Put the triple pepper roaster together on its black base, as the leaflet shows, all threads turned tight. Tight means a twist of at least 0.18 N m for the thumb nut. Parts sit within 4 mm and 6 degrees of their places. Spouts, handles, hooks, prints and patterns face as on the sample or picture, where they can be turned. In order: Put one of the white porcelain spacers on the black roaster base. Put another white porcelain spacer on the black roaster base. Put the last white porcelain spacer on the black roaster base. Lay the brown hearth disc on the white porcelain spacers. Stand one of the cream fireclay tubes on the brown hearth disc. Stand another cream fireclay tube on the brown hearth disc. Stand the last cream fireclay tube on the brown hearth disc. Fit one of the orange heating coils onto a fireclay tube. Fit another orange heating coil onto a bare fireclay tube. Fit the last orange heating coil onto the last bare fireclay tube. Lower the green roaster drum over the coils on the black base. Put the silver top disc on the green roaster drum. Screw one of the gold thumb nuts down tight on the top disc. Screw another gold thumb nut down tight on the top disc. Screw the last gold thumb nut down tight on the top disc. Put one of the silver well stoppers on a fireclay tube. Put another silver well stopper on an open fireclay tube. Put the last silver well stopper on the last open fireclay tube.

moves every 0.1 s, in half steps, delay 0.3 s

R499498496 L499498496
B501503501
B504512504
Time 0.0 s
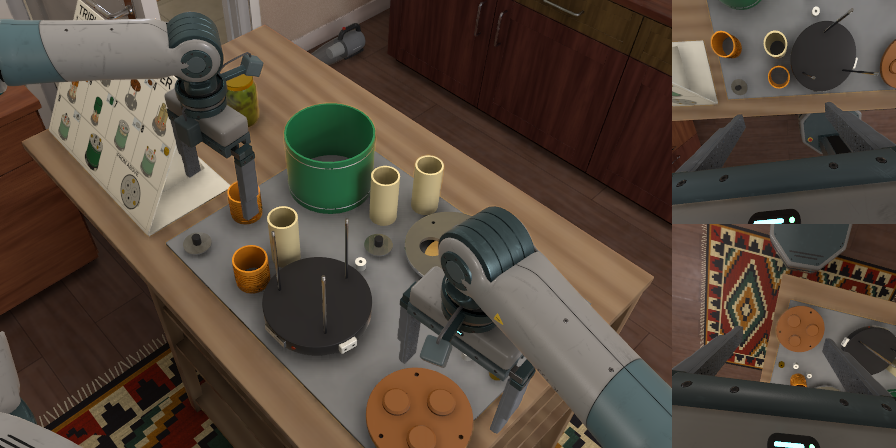C548 R537689353500600500426500567128e579640282 L455690439500600500574500433128e374616412

B509523509
B513534513
B516544517
B519552520
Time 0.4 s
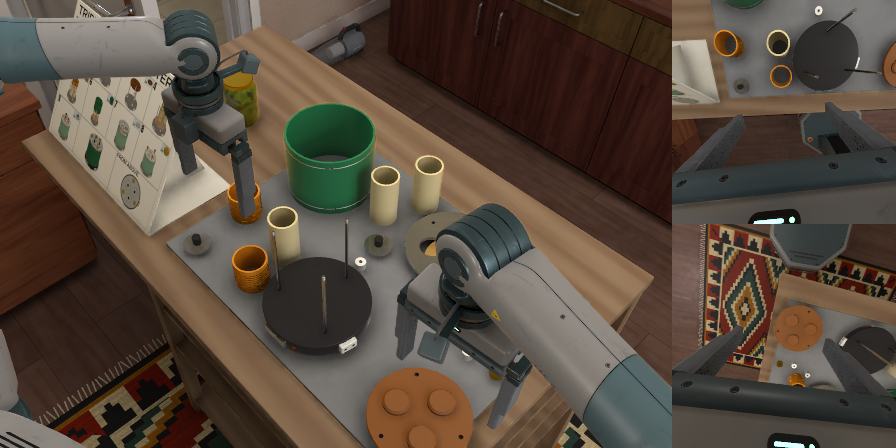C548 R536689354500600500426499567128e578640284 L454689440500600500574500433128e373616413

B521557521
B521559522
R499498496 B521560523
L499496496 B521558523
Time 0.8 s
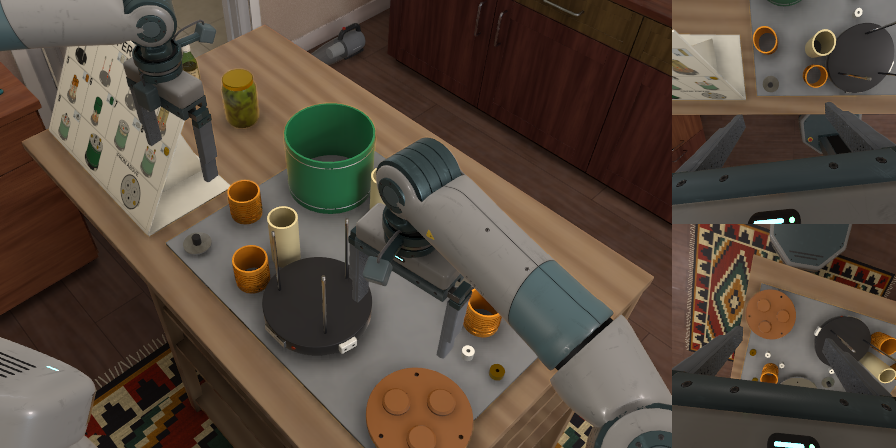C548 R520689382500600500422500563128e569640309 L433690462500600500578500437128e357616428

B519555521
B517549519
B515540516
B512530512
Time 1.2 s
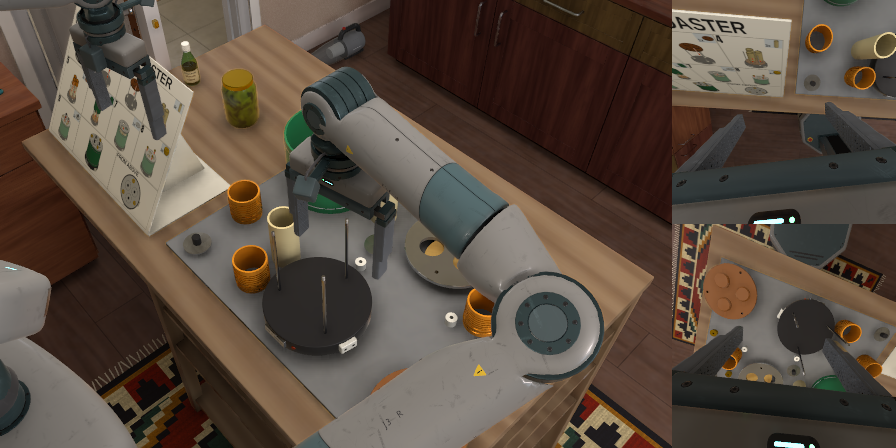C548 R502689408500600500418500558128e553640343 L410690484500600500582500442128e333616446

B507519507
B503508503
hold
hold
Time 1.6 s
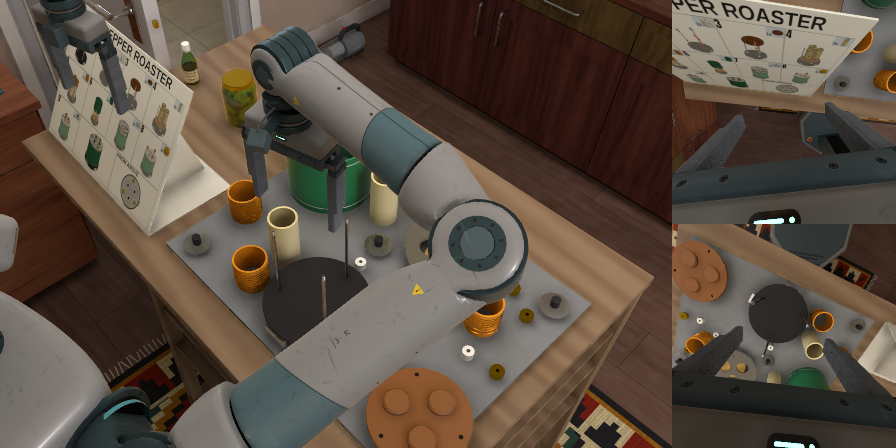C548 R485689430500600500415500553128e541640366 L390690501500600500585499447128e316616459

hold
hold
hold
hold
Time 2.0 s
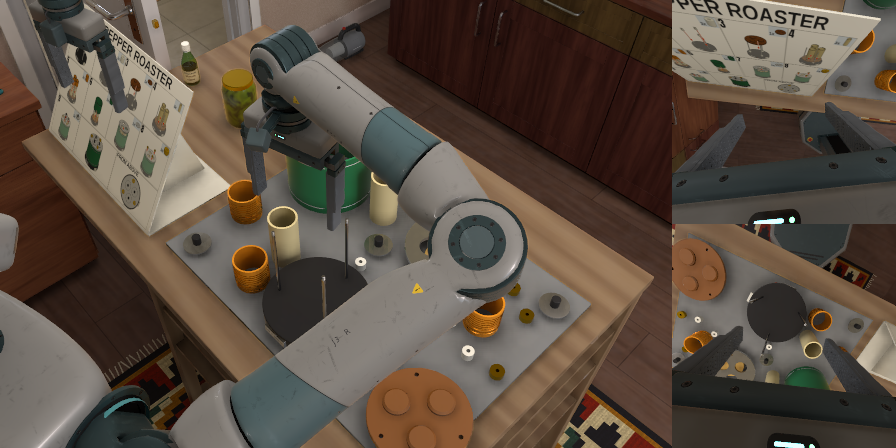C548 R485689430500600500415500553128e539640368 L390689500500600500585500447128e315616460

hold
hold
R509496502498500500460
R519498513496500503460
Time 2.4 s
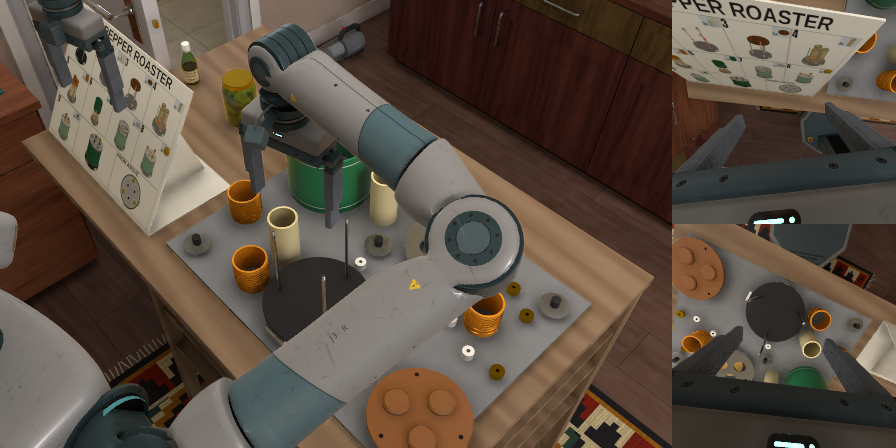C548 R485689431500600500415500553128e539640368 L389690501500600500585500447128e314616460

R536510530493500505460
R553528545489500508460e498520521
R571550560482500512460e492524532
R582568568478500512480e489538547
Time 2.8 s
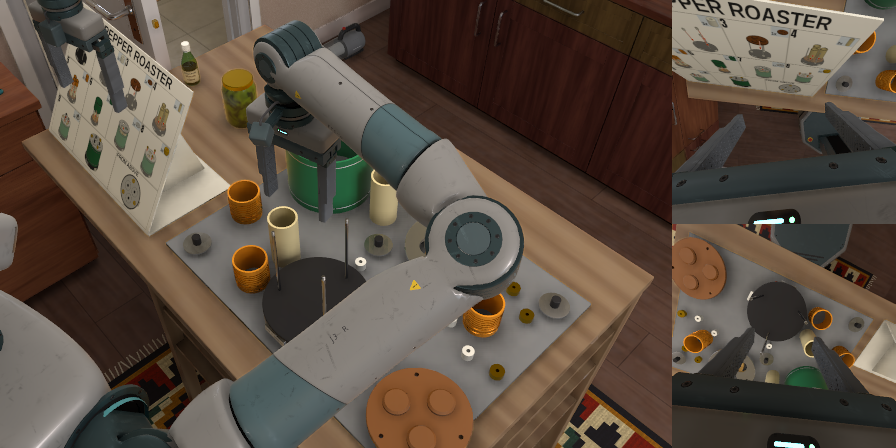C548 R487689432499600498415500553088e539641369 L389690501500600500585500447128e314616460

R582586568478500512500e489562559
R577602563482502512500e489574561
R565618551485502509500e492582554
R553630541489500506500e493582546
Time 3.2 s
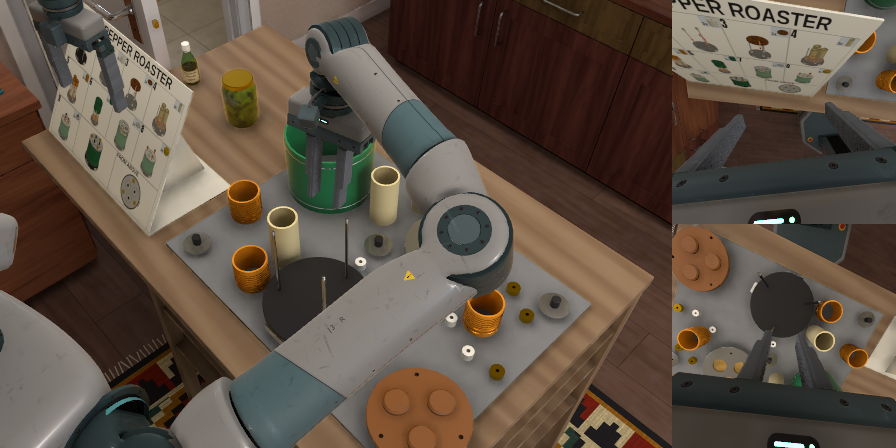C548 R499698443492599487415500553038e538645374 L389690501500600500585500447128e314616460

R538640527e497584539
R526646519496500501500e499580527 L499498496
R516642511
R509630504500500500500
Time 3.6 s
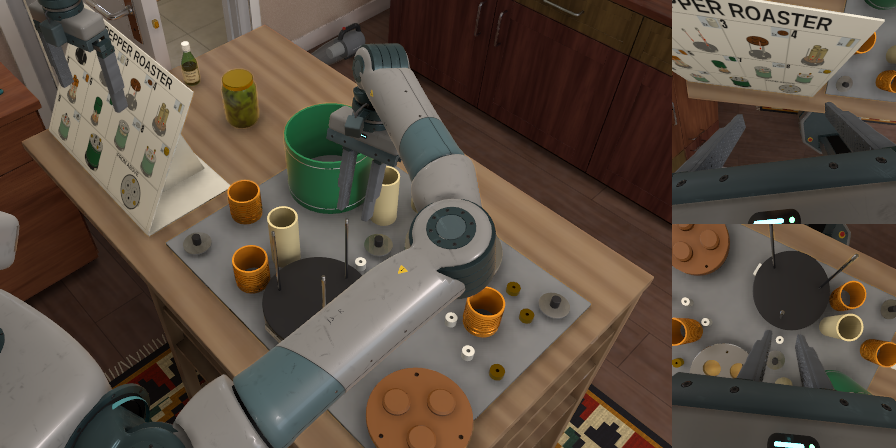C548 R509718452486596478416500554038e537658383 L389690501500600500585500447128e314616460

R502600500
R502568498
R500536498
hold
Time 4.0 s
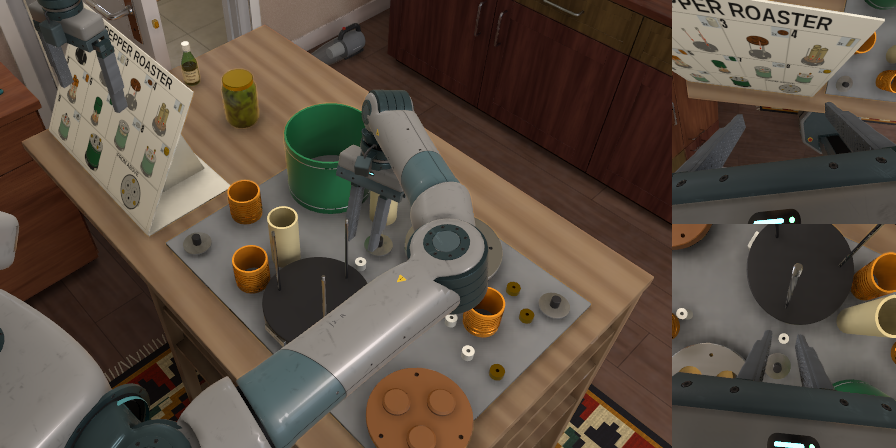C548 R512742455485596476416500554038e537671387 L389690501500600500585500447128e314616460

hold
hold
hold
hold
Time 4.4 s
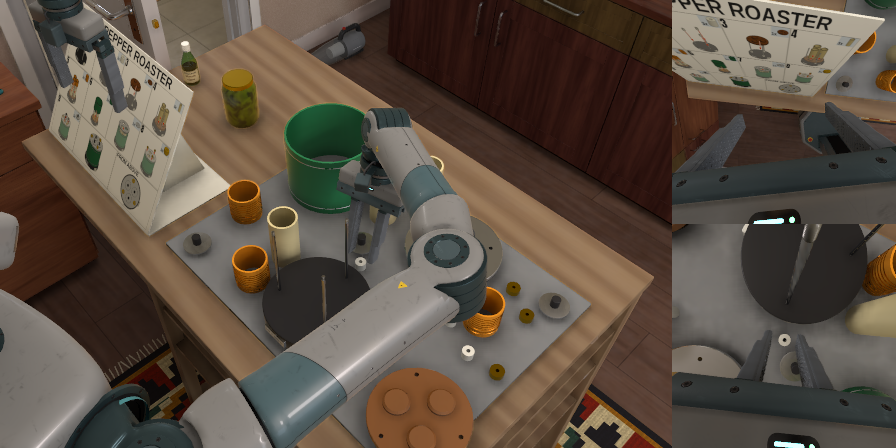C548 R512749455485596476416500554038e538676387 L389690501500600500585500447128e314616460

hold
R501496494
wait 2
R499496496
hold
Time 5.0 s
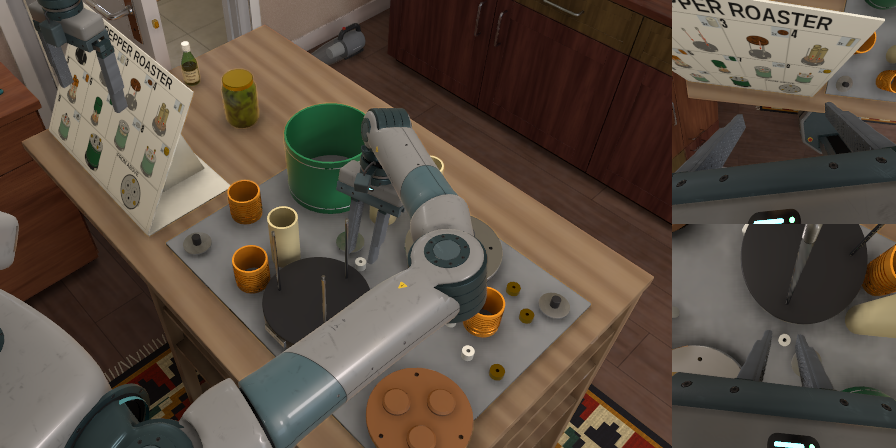C548 R512749455485596477416500554038e538676387 L389690501500600500585500447128e314616460

hold
R500498498
R500504500
R498514502
R498528502
R498538502
R500540500
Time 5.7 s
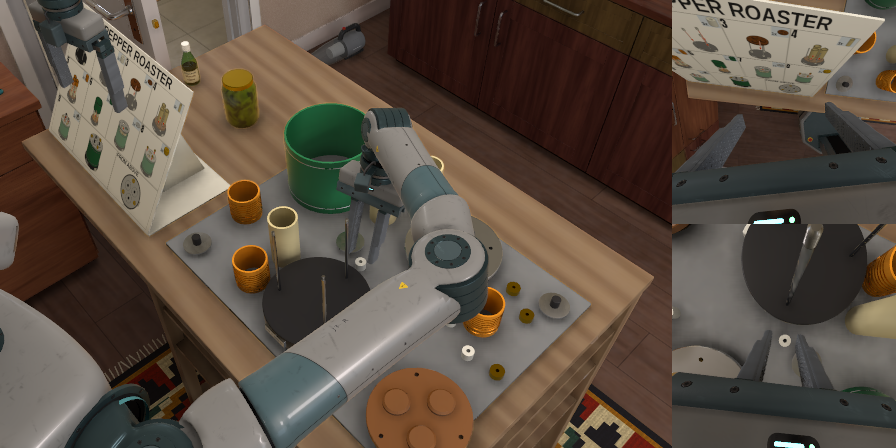C548 R512748454485596477416500554038e538676387 L389690501500600500585500447128e314616460

R500534500
R500522498
R500510498
hold
